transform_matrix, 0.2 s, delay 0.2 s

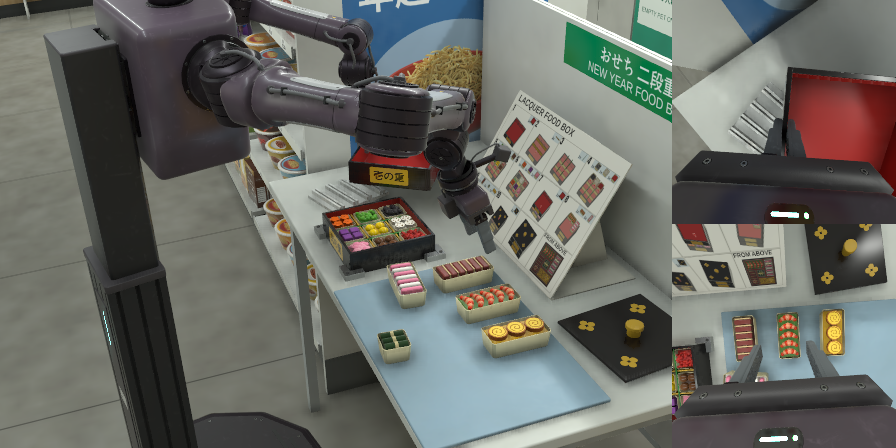R 464 -331 175, 32 -6 -95, -18 -98 0, 62. L 547 238 119, 11 11 -99, 69 -73 -1, 6. Base. Camera -360 -1399 980, 39 78 -50, 88 -48 -6
right matrix: 0.932 -0.176 0.317 0.464 -0.165 -0.984 -0.059 -0.331 0.322 0.003 -0.947 0.175; gripper: 0.062
left matrix: 0.719 0.687 0.106 0.547 0.678 -0.726 0.110 0.238 0.153 -0.007 -0.988 0.119; gripper: 0.006
base: 0.000 0.000 0.000

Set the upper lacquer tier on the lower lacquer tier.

right matrix: 0.932 -0.175 0.316 0.464 -0.165 -0.984 -0.059 -0.331 0.322 0.002 -0.947 0.175
left matrix: 0.880 0.455 0.135 0.526 0.451 -0.890 0.062 0.201 0.149 0.006 -0.989 0.120; gripper: 0.000
